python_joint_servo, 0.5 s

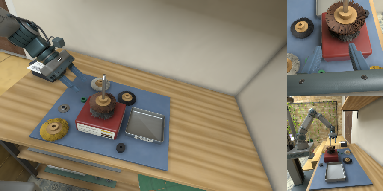R joints -34 32 -44 115 -35 50 -61, 483 -166 184, -12 -73 -68, -99 17 0, 50. Torso joints 503. Camera 51 -317 605, 70 -16 -70, -1 -98 22
arm.servo_j([-0.594, 0.564, -0.760, 2.005, -0.603, 0.872, -1.063])
arm.gripper.move(0.050)
torso.move(0.503)

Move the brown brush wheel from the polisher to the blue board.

arm.servo_j([-0.487, 0.499, -0.845, 2.114, -0.735, 0.725, -1.100])
